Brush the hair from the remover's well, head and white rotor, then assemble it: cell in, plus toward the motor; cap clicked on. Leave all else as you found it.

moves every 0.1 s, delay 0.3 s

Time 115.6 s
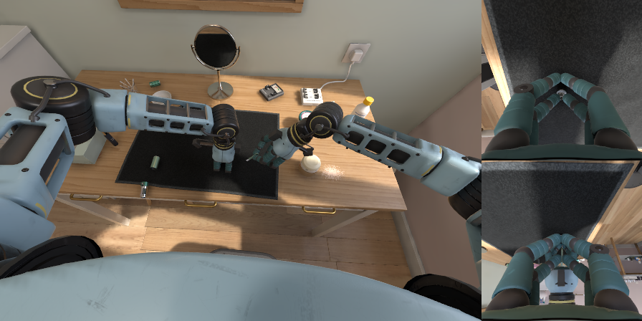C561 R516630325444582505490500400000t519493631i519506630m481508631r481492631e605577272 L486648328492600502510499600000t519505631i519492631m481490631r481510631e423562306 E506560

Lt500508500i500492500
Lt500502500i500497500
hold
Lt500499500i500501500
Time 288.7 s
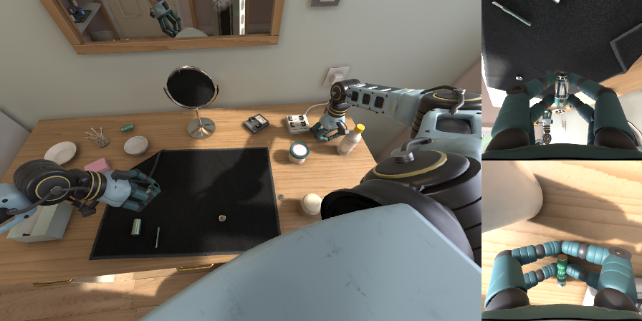C557 R585654376502600491402501479000t519493608i519507607m481513608r481487609e596564314 L437623304540586530439500579014t519515630i519485630m481483630r481516630e382557220 E469557

R498482498m500498499
R498485499
Rt500501499i500498498m500496497r500504497
Rt500502499i500497498m500495497r500505497
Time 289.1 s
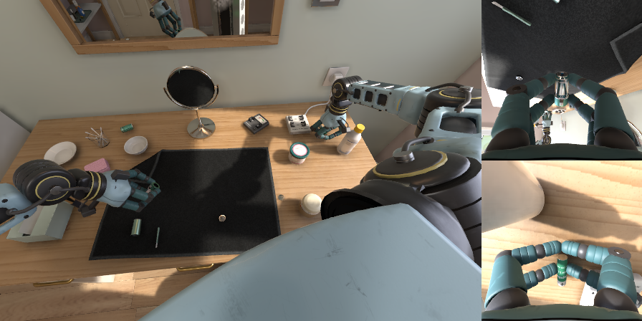C557 R585650376502600491402501479000t519493608i519507608m481513609r481487609e597561313 L437623304540586530439501579014t519515630i519485630m481483630r481516630e382557220 E469557

Ri500497498
Rt500500499i500500499m500498499r500502499
Rt500499500i500500499
R499494498i500500499
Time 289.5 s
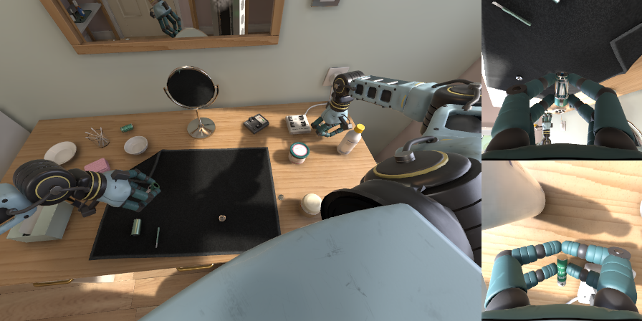C557 R584648376502600491402501479000t519493608i519506608m481513609r481488609e598560313 L437623304540586530439501579014t519515630i519485630m481483630r481516630e382557220 E469557

R496483498t500501500i500499500r500503498
R490468497t500502499i500497499m500495497r500505497
R481451495500499501500
R470446491501493501500i500498499m500497498r500504497
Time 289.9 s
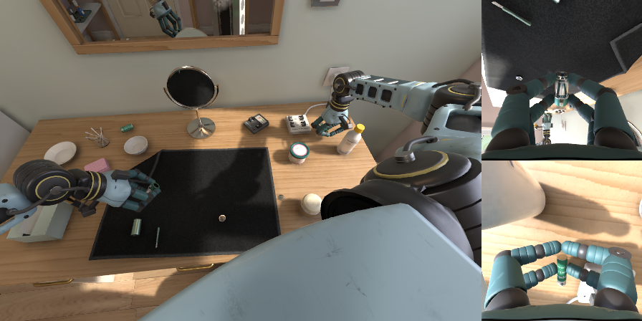C557 R584647376502600491402501479000t519493608i519507607m481513609r481487609e598560313 L437623304540586530439501579014t519515630i519485630m481483630r481516630e382557220 E469557

R455455483501482502500t500500501i500501500m500498499r500502498
R441469476502472503500t500500501
R433481471502466503500t500500499
R429487469503464503500t500501498i500498498m500496497r500504497
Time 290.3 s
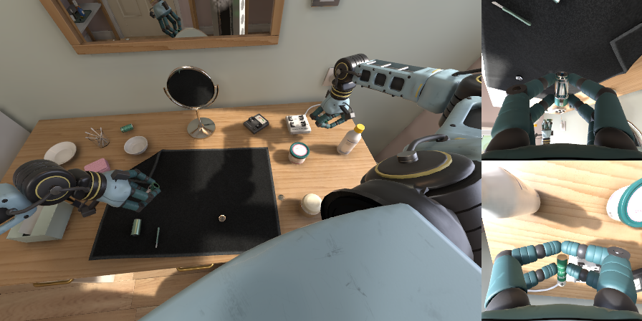C557 R575630373502600493404500472000t519493608i519507608m481513609r481487609e602552310 L437623304540586530439501579014t519515630i519485630m481483630r481516630e382557220 E469557

R428489468505464503500t500502498i500496498r500505497
R428490467507463503500i500497498
R428490467508463503500t500500501i500500501m500498499r500502499
R428490466510463502500r500502499
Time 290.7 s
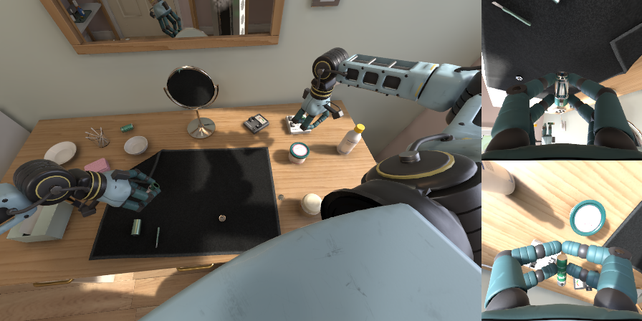C557 R553625364502600497423500437000t519493607i519507607m481513608r481487609e602551310 L437623304540587530439501579014t519515630i519485630m481483630r481516630e382557220 E469557

R429490467512464501500
R429490467514464500500m500498499
R429490467516465499500t500501498i500498498m500496497r500504497e466529522
R430490467517465498500t500502498i500497497r500505497
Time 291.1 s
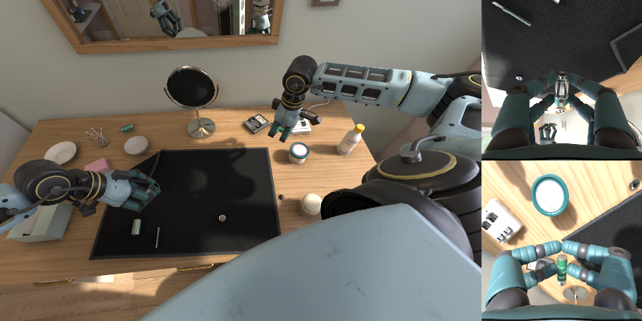C557 R529622354499600509456508411000t519493609i519507608m481513609r481487609e597558314 L437623304540587530439500579014t519515630i519485630m481483630r481516630e382557220 E469557

R430489467520465496500i500497498
R430490467522466495500t500500501i500500501m500498499r500502499
R429490467524466494500i500500501
R429490466526467492500e426520519
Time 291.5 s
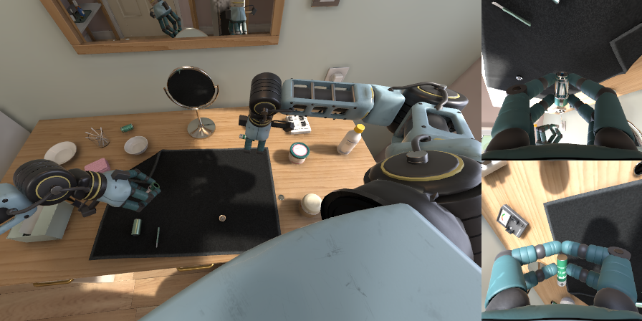C557 R508619344495597524491524403000t519493608i519506607m481513608r481488609e589565320 L437623304540587530439500579014t519515630i519485630m481483630r481516630e382557220 E469557

R429490466528469490500t500500499i500500499m500498499e415501520
R430490466531471487500t500502498i500498498m500496498r500504497e405480519
R430491466533471486500i500497497r500505497e398463512
R437494469530475487500i500497498m500496497e403457501
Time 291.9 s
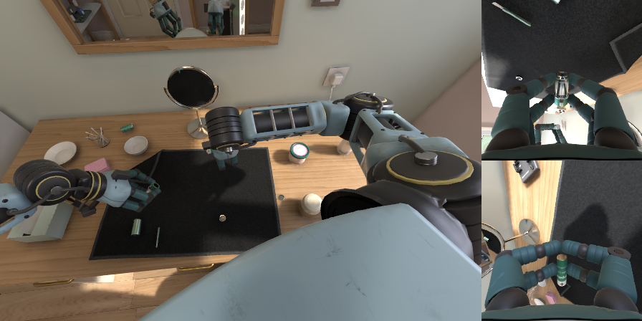C557 R484616334489588547530548418000t519493609i519507609m481513609r481487609e567575326 L437623304540587530439500579014t519515630i519485630m481483630r481516630e382557220 E469557

R453499475521482491500t500500501i500499500m500498499r500502499e427464494
R469503482511491495500i500500501e450474491
R481507486504496498500i500501500e467483491
R486508489t500500499i500500499m500498499e475486492
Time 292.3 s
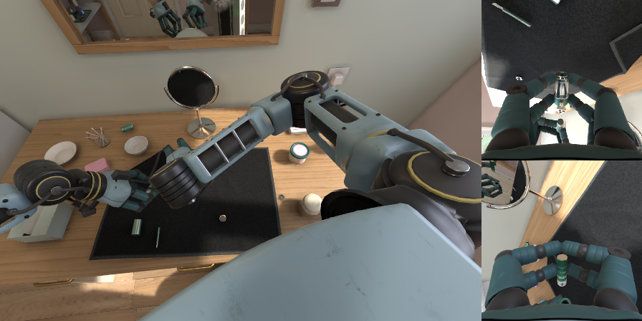C557 R460612329483568571560565453000t519493608i519506607m481513608r481488609e533566336 L436622309540586530439501579014t519515630i519485630m481483630r481516630e381556226 E469557

R490508491t500501498i500498498m500496498r500504497e481489493
R492506493t500502498i500497498m500495497r500505497e487492495
Ri500497498e493496497
Rt500500501i500499500m500498499r500502499
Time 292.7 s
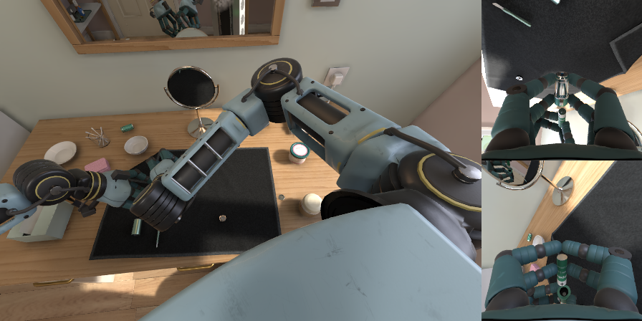C557 R453614325481563575564566461000t519493608i519507608m481513609r481487609e518558333 L436621309540586530439500579014t519515630i519485630m481483630r481516630e381556226 E469557

Ri500500501
Ri500500501
Ri500500499m500498499
Rt500501499i500498498m500496498r500504498
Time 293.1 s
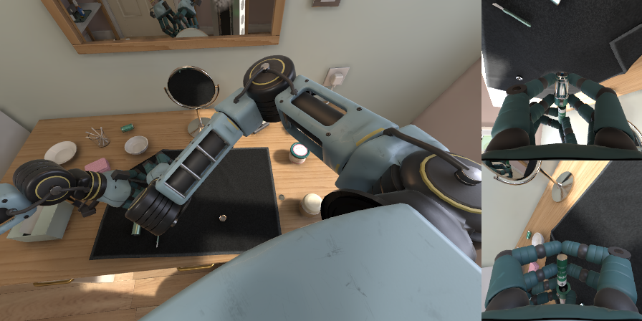C557 R451616324481564575564566460000t519493608i519507608m481513609r481487609e515556332 L437621309540586530439501579014t519515630i519485630m481483630r481516630e382556226 E469557

Rt500502498i500497497m500496497r500505496
Ri500497498r500505497
Rt500500499i500499500m500498499r500502499
Rt500499500i500500501r500502499
R503500500t500500501
Rt500501500i500500499
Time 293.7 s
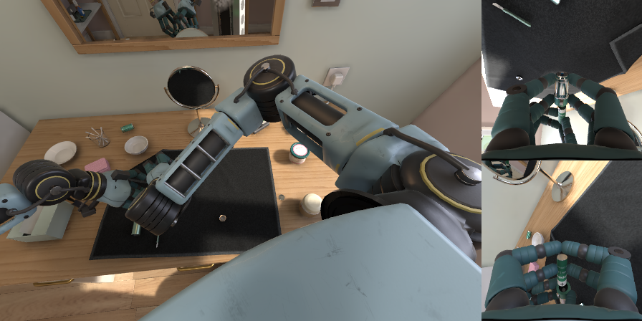C557 R451616323480564574564566460000t519494608i519506607m481513609r481488609e515556332 L436621309540586530439501579014t519515630i519485630m481483630r481516630e381556226 E469557

Rt500502499i500498498m500496497r500504497
Ri500497498r500505497
Ri500498499m500497498r500504498
Rt500499500i500499500m500498499r500502499
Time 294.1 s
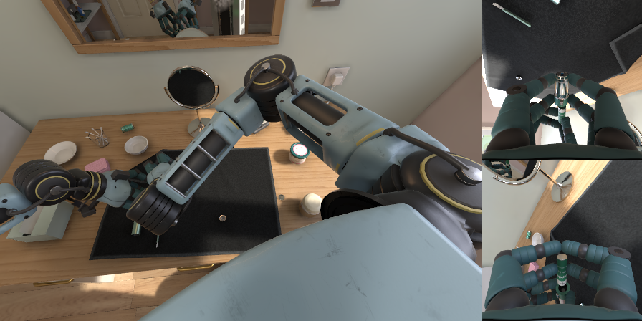C557 R451616324480564574564566460000t519493609i519507608m481513609r481487609e515556332 L436621309540586530439501579014t519515630i519485630m481483630r481516630e381556226 E469557

Rt500499500i500501500
R500500498498501502500t500501500i500500499m500498499
R498502495497502504500r500503498e498499499
R497503494497502504500t500502499i500497498m500495497r500505497e496498498
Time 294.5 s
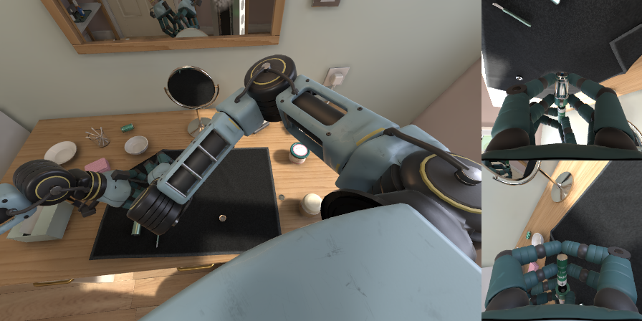C557 R452616324480564574564566460000t519492608i519507608m481513609r481488609e515556332 L436621309540586530439501579014t519515630i519485630m481483630r481516630e381556226 E469557

R497503495e493494497
R498501497t500500499i500499500m500498499r500502498e495495498
Rt500499500e497496499
Rt500500501
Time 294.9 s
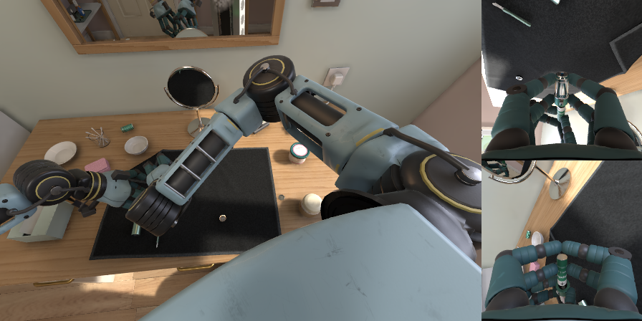C557 R450617322480565573561567457000t519494608i519507607m481513609r481488609e514556331 L436622309540586530439501579014t519515630i519485630m481483630r481516630e381556226 E469557

Rt500501500
Rt500502499i500498499m500496498r500504498
Rt500502498i500497498m500496497r500505497
R501500499t500500499i500500499m500498499r500502499
R500501498i500501500e497496499
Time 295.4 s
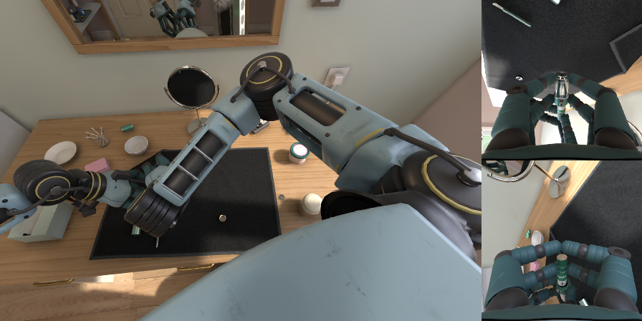C557 R450617322479565573561567457000t519493609i519507608m481513609r481487609e513555331 L436621309540586530439501579014t519515630i519485630m481483630r481516630e381556226 E469557

R499502498499499500500i500501500e497494499
R500503499t500501500i500499500m500498498r500503498e497493499
Rt500502499i500497498m500495497r500505497e497492499
R501502499500500500500
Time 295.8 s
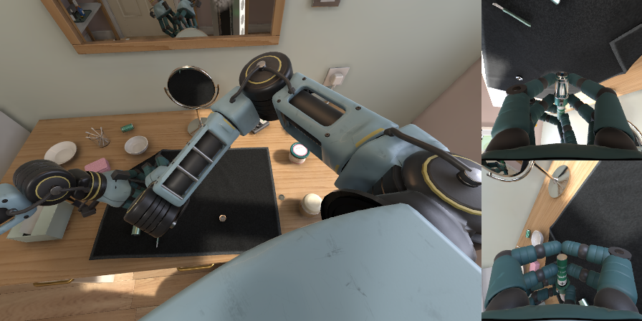C557 R450617321479566573561567457000t519493608i519507608m481513609r481487609e513554331 L436621309540586530439501579014t519515630i519485630m481483630r481516630e381556226 E469557

R500501499i500498499m500497498r500504498
R499501498t500500501i500500501m500499499r500502499
R498501498
Rm500498499
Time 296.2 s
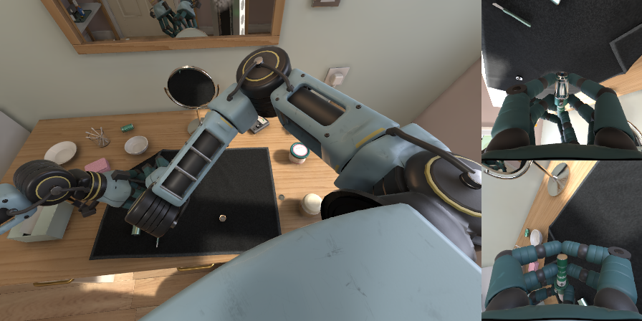C557 R449618321479566572561566457000t519493608i519506607m481513609r481488609e512552330 L436622309540586530439501579014t519515630i519485630m481483630r481516630e381556226 E469557

Rt500501499i500499499r500503498
Rt500502498i500497498m500495498r500505497
Rm500495497
Rt500500499i500500499m500498499r500502499
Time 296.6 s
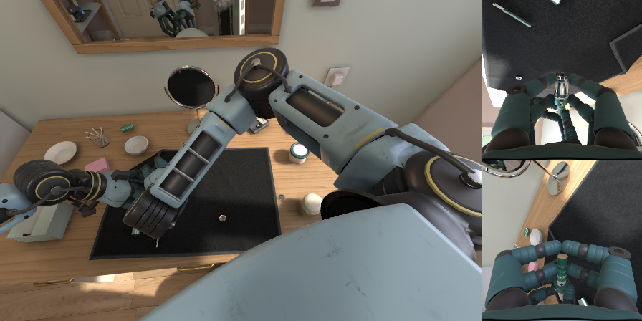C557 R449619321479566572561566457000t519493609i519507608m481513609r481488609e511552330 L436621309540586530439501579014t519515630i519485630m481483630r481516630e381556226 E469557

hold
Rt500497501i500503501m500500499r500500499
Rt500491501i500509501m500505500r500495499
Rt500487501i500513501m500508500r500492499
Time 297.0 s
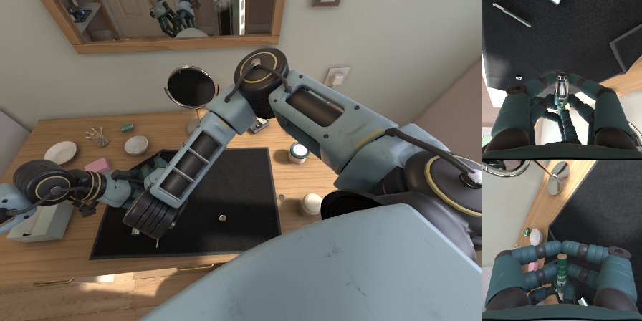C557 R449619321479566572561566457000t519493608i519507608m481513609r481488609e511552330 L436621309540586530439501579014t519515630i519485630m481483630r481516630e381556226 E469557

Rt500488501i500512501m500508501r500492500
Rt500493500
Rm500503500
hold
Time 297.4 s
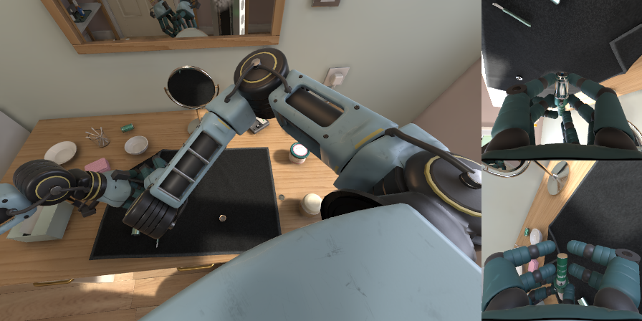C557 R449619321479566572561566457021t519481609i519518609m481519609r481481609e511552330 L436621309540586530439501579014t519515630i519485630m481483630r481516630e381556226 E469557

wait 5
R502497497
R503494494e497491499
R506488489e494485497
R510482485e492476497
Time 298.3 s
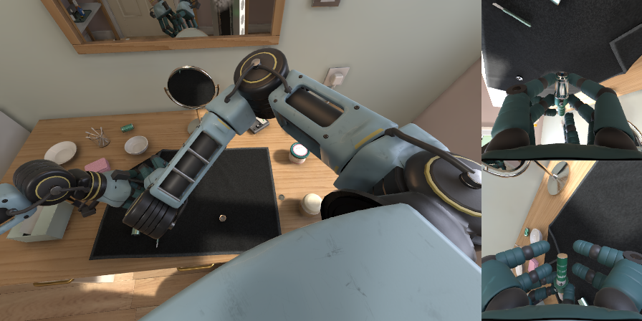C557 R449618321479566572561566457027t519478609i519522609m481522609r481478609e511552330 L436621309540586530439501579014t519515630i519485630m481483630r481516630e381556226 E469557

R517474486e498467499
R524469490e507467503
R522474496e511476505
R515485498
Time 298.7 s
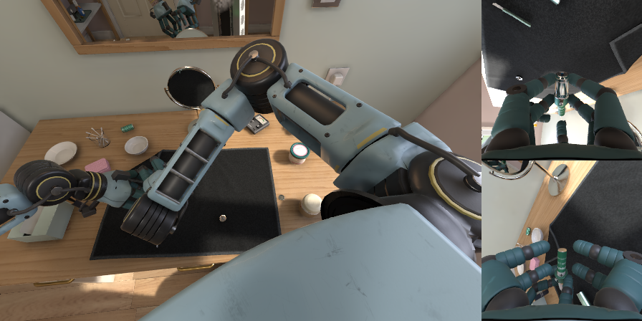C557 R451615317479566572561567457027t519478609i519522609m481522609r481478609e509548329 L436622309540586530439501579014t519515630i519485630m481483630r481516630e382556226 E469557

hold
hold
hold
hold
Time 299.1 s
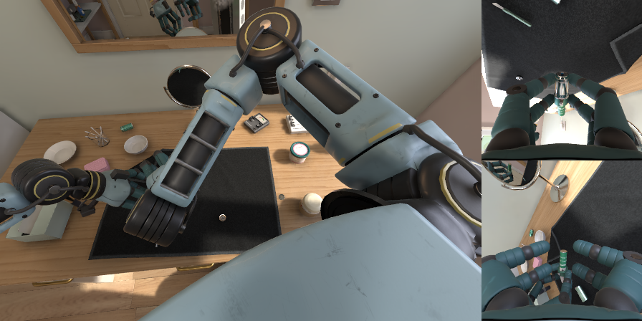C557 R457606316479566572561567457027t519478609i519522609m481522609r481478609e512539330 L436621309540586530439501579014t519515630i519485630m481483630r481516630e381555226 E469557

R511496506
R523491513498500500500
R539489521490502498500
R552490526480505497500 L502498500
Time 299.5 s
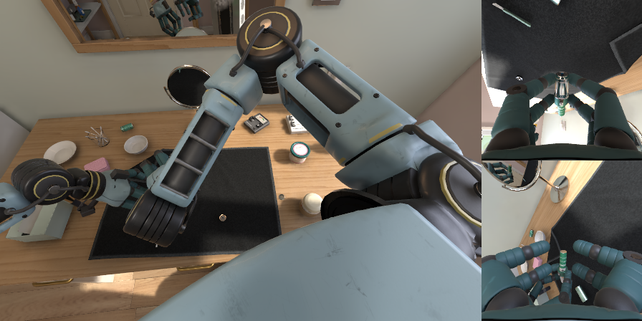C557 R457606316479566572561566457027t519478609i519522609m481522609r481478609e512538330 L436621309540586530439501579014t519515630i519485630m481483630r481516630e381555226 E469557

R561493527469508495500 L503494499501500499500
R564496527462510493500 L505489497502500497500
R564498525457511493500e609504499 L507482495504500494500
R562499524456511493500 L508477493506500492500
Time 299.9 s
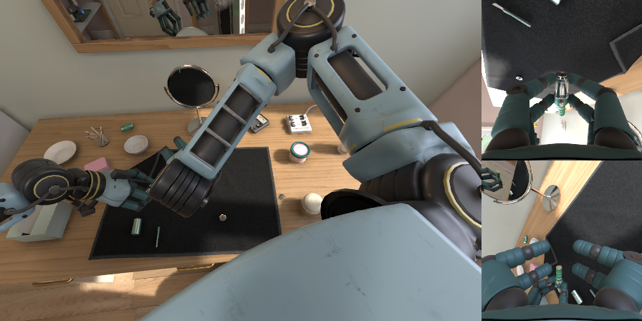C557 R470603323483576563562558447027t519478609i519522609m481522609r481478609e526535337 L437620309540586530439501579014t519515630i519485630m481483630r481516630e382555226 E469557

R553499520461510495500 L509473492507499490500
R541499516469508496500 L509472491507499490500
R525499510481505497500 L509471491507500489500
L509472492507500490500
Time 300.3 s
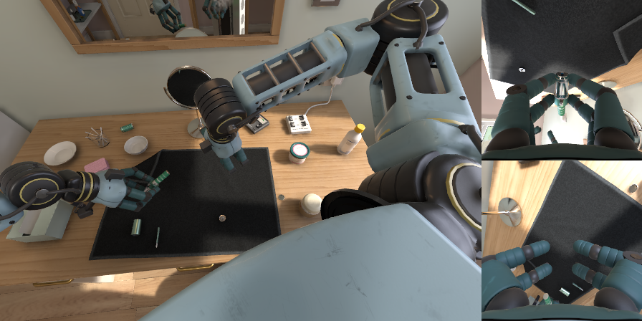C557 R494605326497599517556516418027t519478609i519522609m481522609r481478609e570539331 L440615302547581536439501579014t519515630i519485630m481483630r481516630e381556215 E469557

L508476493506500491500
L506481494505500493500
L504488496
hold
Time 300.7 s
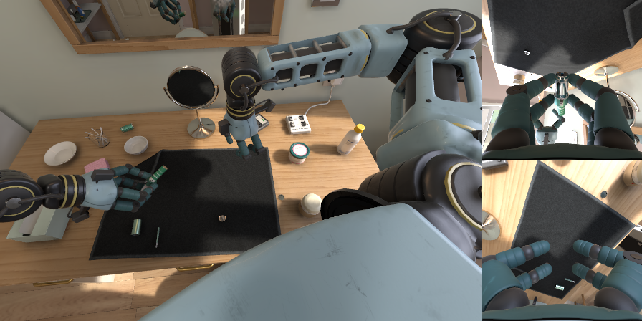C557 R500605328499600500552501415027t519478609i519522609m481522609r481478609e576541329 L443607300555573541439501579014t519515630i519485630m481483630r481516630e380556209 E469557

hold
hold
hold
hold
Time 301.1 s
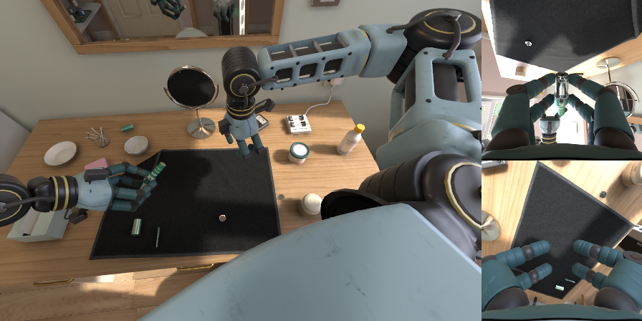C557 R500605329500600500552500415027t519478609i519522609m481522609r481478609e576541329 L444603299558569544439501579014t519515630i519485630m481483630r481516630e380555206 E469557

hold
L501500499
R500500498
hold
hold
L501499499
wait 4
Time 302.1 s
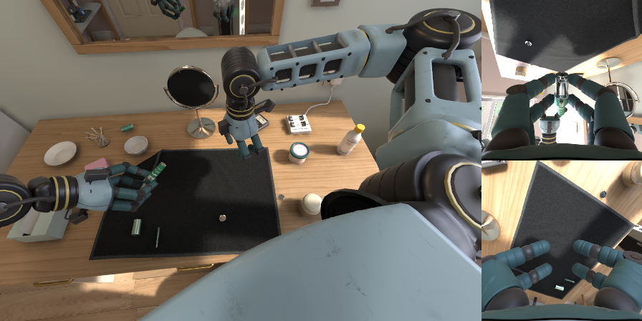C557 R500605328500600500552500415027t519478609i519522609m481522609r481478609e576541329 L444603299558569544439502579014t519515630i519485630m481483630r481516630e380555206 E469557

hold
B502502500
B505508502
B510516503
B515523505
B520530506
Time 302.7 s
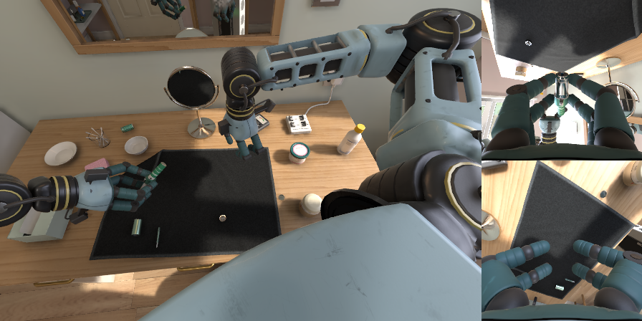C557 R499605328499600500552501415027t519478609i519522609m481522609r481478609e574541330 L443603299558569544439501579014t519515630i519485630m481483630r481516630e379555206 E469557

B524537508
B528543509
B531547510
B533551510
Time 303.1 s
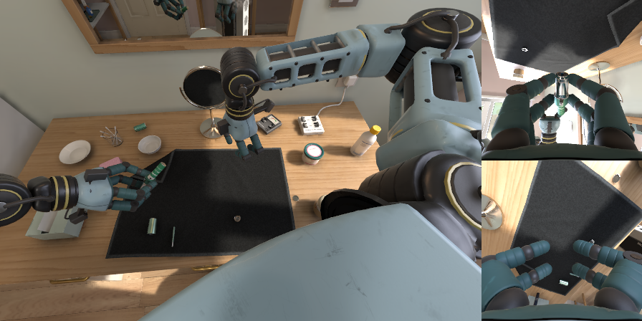C557 R496606330500600500551500414027t519478609i519522609m481522609r481478609e575541330 L440604302558569543440502580014t519515630i519485630m481483630r481516630e377556210 E469557

B535555511
B537558512
B538560512
B539560512
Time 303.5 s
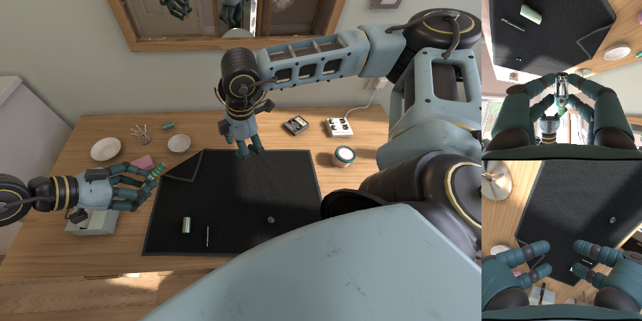C558 R501609329500600500552500414027t519478609i519522609m481522609r481478609e580544329 L445606300558569543439502579014t519515630i519485630m481483630r481516630e383559208 E469557

R500499499 B539559512
B537558512
B535556512
B534552511
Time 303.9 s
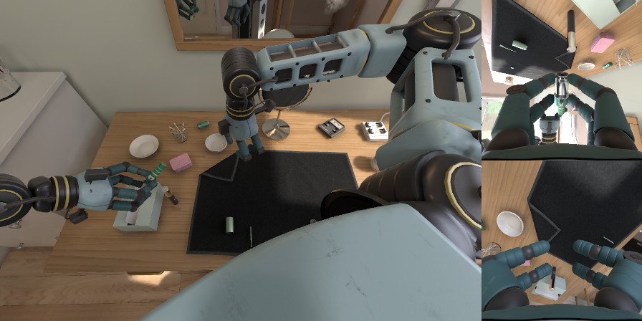C558 R493610330500600500553500415027t519478609i519522609m481522609r481478609e569545332 L437608301558569544438502578014t519515630i519485630m481483630r481516630e374560207 E469557

B531548510
B528543509
B524537508
B520530506
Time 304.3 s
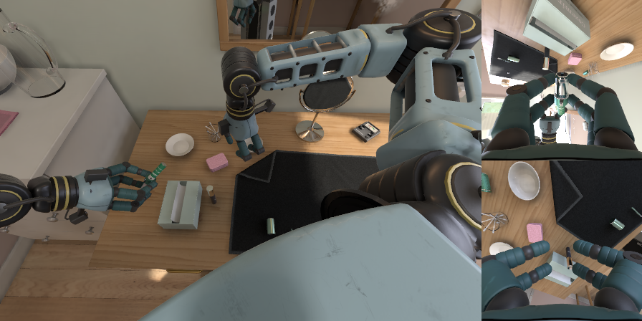C558 R497607324500600501551500414027t519478609i519522609m481522609r481478609e577543324 L441605296559569543440502580014t519515630i519485630m481483630r481516630e378558205 E469557

B516524505
B511517503
B506510502
hold
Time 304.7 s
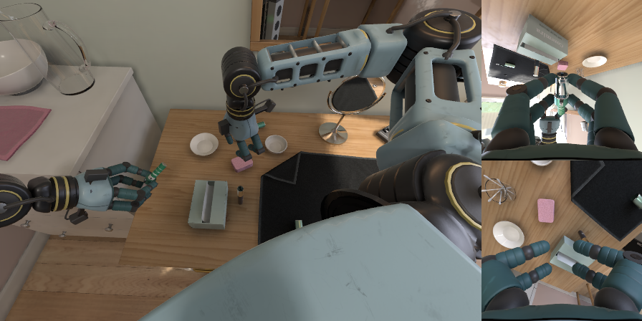C557 R495604330500600500552500415027t519478609i519522609m481522609r481478609e573540331 L439602301558569543439502579014t519515630i519485630m481483630r481516630e377554209 E469557

hold
hold
hold
hold
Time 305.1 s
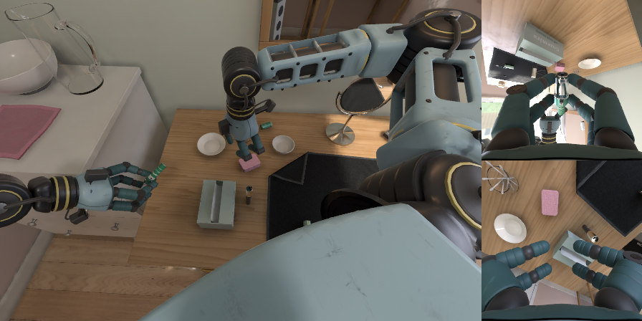C557 R501607329500600501552500414027t519478609i519522609m481522609r481478609e578542330 L445605300558569543439502579014t519515630i519485630m481483630r481516630e381557208 E469557

hold
hold
hold
hold
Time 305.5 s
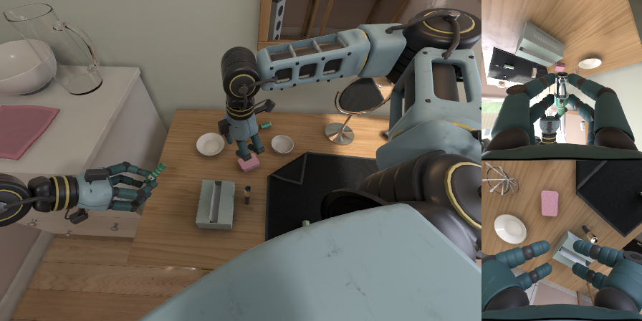C557 R499606329500600500554500416027t519478609i519522609m481522609r481478609e575541332 L443604299557569544437502578014t519515630i519485630m481483630r481516630e381556205 E469557

hold
Lm500529485r500469482
hold
hold
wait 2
